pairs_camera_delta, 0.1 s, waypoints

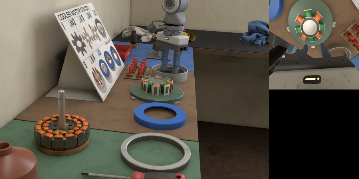R 123 -74 1091, -4 93 35, -58 -31 76, 46. Camera 382, 5 -94 -34

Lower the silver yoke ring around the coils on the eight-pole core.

position x=+5 y=-14 z=+34 rotation rx=+5.3 ry=+7.5 rz=-6.7 grip=+28
